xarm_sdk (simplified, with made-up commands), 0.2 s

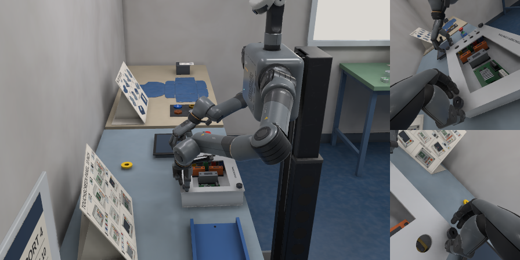R 385 -158 96, 1 -1 -100, 98 19 0, 36, tips 17 21 123, 26 73 124, 6 73 124, -13 41 66. L 387 152 97, -2 2 -100, -17 98 2, 36, tips 17 -21 123, 26 -73 125, 6 -73 125, -13 -40 67. Base. Camera 451 1497 928, -7 -91 -41, -100 7 1
right.set_servo_cartesian([384.8, -157.5, 95.7, 179.8, 0.9, 100.7])
right.set_gripper_position(317)
right.move_thumb(16.5, 21.0, 123.4)
right.move_index(26.0, 73.5, 124.4)
right.move_middle(5.6, 73.1, 124.5)
right.move_ring(-13.1, 40.5, 66.3)
left.set_servo_cartesian([386.7, 152.5, 96.8, 178.8, -0.9, -169.9])
left.set_gripper_position(315)
left.move_thumb(17.0, -20.6, 123.3)
left.move_index(25.9, -72.7, 124.7)
left.move_middle(5.6, -72.7, 124.7)
left.move_ring(-13.1, -40.5, 66.7)
base.move(0.0, 0.0, 0.0)

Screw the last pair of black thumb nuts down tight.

right.set_servo_cartesian([384.9, -157.3, 96.6, 179.5, 0.2, 122.7])
right.set_gripper_position(320)
right.move_thumb(16.6, 20.9, 123.4)
right.move_index(25.7, 74.0, 124.3)
right.move_ring(-13.2, 40.5, 66.4)
left.set_servo_cartesian([385.4, 152.3, 96.7, 179.2, -0.7, -147.9])
left.set_gripper_position(313)
left.move_thumb(16.6, -21.3, 123.4)
left.move_index(26.1, -72.8, 124.7)
left.move_middle(5.6, -72.8, 124.6)
left.move_ring(-13.3, -40.4, 66.8)
base.move(0.1, 0.0, 0.0)
